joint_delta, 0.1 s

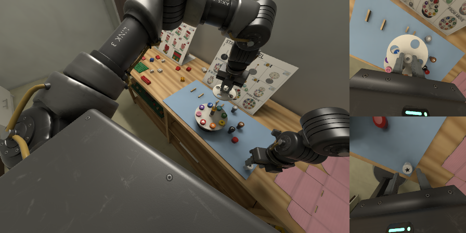R joints 103 25 -116 134 -68 -5 -7, 378 -184 87, 0 0 -100, 39 -92 0, 44. L joints 111 5 -111 84 -71 12 -11, 599 60 202, 21 0 -98, 0 -100 0, 21. Torso joints 674. Camera 110 38 598, 47 30 -83, 54 -84 0

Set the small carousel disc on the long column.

R499500499499500499499500 L539526507648510494615492
